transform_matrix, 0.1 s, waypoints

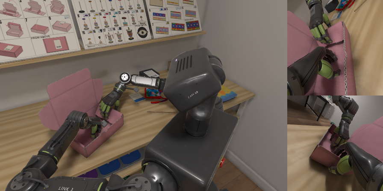R 524 -126 794, 0 25 -97, -3 97 25, 46, tips 16 18 124, 21 80 126, 4 80 125, -13 76 122, -27 76 109. L 496 5 767, 1 -1 -100, -49 87 -1, 33, tips 15 -23 124, 21 -70 125, 4 -71 125, -13 -71 121, -27 -73 109. Base. Camera -79 387 1466, 49 -66 -57, -80 -61 2
right matrix: -1.000 -0.028 0.002 0.524 -0.027 0.969 0.247 -0.126 -0.008 0.247 -0.969 0.794; gripper: 0.046; thumb: 0.016 0.018 0.124; index: 0.021 0.080 0.126; middle: 0.004 0.080 0.125; ring: -0.013 0.076 0.122; little: -0.027 0.076 0.109
left matrix: -0.874 -0.485 0.006 0.496 -0.485 0.874 -0.006 0.005 -0.002 -0.008 -1.000 0.767; gripper: 0.033; thumb: 0.015 -0.023 0.124; index: 0.021 -0.070 0.125; middle: 0.004 -0.071 0.125; ring: -0.013 -0.071 0.121; little: -0.027 -0.073 0.109
base: 0.000 0.000 0.000

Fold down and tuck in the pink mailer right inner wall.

right matrix: -1.000 -0.028 0.006 0.525 -0.027 0.996 0.090 -0.135 -0.008 0.090 -0.996 0.789; gripper: 0.042; thumb: 0.015 0.023 0.124; index: 0.021 0.080 0.125; middle: 0.005 0.079 0.125; ring: -0.013 0.078 0.122; little: -0.027 0.070 0.109
left matrix: -0.875 -0.484 0.008 0.495 -0.484 0.875 -0.008 0.005 -0.003 -0.011 -1.000 0.757; gripper: 0.017; thumb: 0.016 -0.028 0.124
